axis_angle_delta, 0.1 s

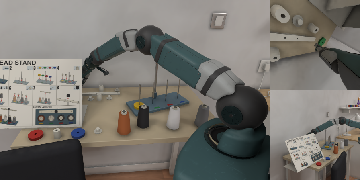R 881 -166 898, 62 -69 -37, 51 71 -49, 32, tips 60 101 76, 27 144 97, 4 152 103. Base. Camera 22 497 1309, 54 -72 -44, -79 -61 3

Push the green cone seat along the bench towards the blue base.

position: 0.4 0.4 -0.3; rotation: 0.52 0.00 0.85 0.3; gripper: 3.0; thumb: -0.4 0.3 -0.2; index: 0.0 0.0 0.0; middle: 0.0 0.1 -0.1
base: 0.0 0.0 0.0
